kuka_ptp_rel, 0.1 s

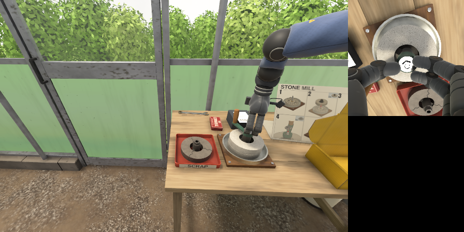R joints 137 39 -134 115 -67 28 -7, 692 -273 932, 0 0 -100, -96 28 0, 18, tips 0 -21 159, 15 20 160, -15 19 160. Torso joints 496. Base. Head 7 32. Camera 144 5 1332, 84 10 -54, 12 -99 0

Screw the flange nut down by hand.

PTP_REL {A1 0.26, A2 -0.32, A3 -0.51, A4 0.06, A5 0.58, A6 0.05, A7 -10.35}
GRIP(18.4)
